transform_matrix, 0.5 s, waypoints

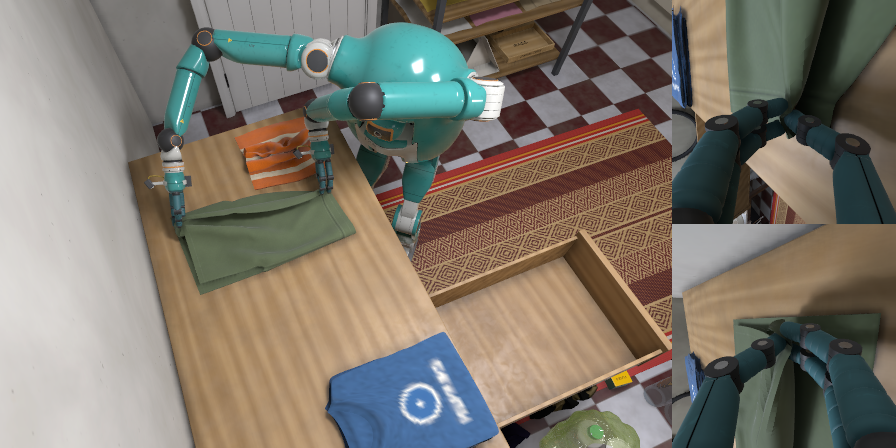R 599 -466 854, 67 32 -67, -45 -54 -71, 0, tips 0 -6 146, 12 5 147, -12 5 148. L 322 -123 843, 63 38 -68, -45 -54 -71, 0, tips 0 9 145, 12 -4 146, -12 -5 145. Base. Camera 1084 284 2103, -45 -22 -86, -40 92 -2
right matrix: 0.587 -0.453 0.671 0.599 -0.780 -0.541 0.316 -0.466 0.220 -0.709 -0.671 0.854; gripper: 0.000; thumb: 0.000 -0.006 0.146; index: 0.012 0.005 0.147; middle: -0.012 0.005 0.148
left matrix: 0.635 -0.453 0.625 0.322 -0.754 -0.539 0.375 -0.123 0.167 -0.710 -0.684 0.843; gripper: 0.000; thumb: 0.000 0.009 0.145; index: 0.012 -0.004 0.146; middle: -0.012 -0.005 0.145
base: 0.000 0.000 0.000

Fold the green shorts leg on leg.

right matrix: 0.585 -0.448 0.676 0.597 -0.778 -0.545 0.312 -0.468 0.228 -0.709 -0.668 0.858; gripper: 0.030; thumb: 0.000 -0.024 0.146; index: 0.012 0.023 0.147; middle: -0.012 0.023 0.147
left matrix: 0.636 -0.457 0.621 0.321 -0.753 -0.543 0.371 -0.125 0.168 -0.704 -0.690 0.847; gripper: 0.030; thumb: 0.000 0.024 0.145; index: 0.012 -0.023 0.146; middle: -0.012 -0.023 0.147
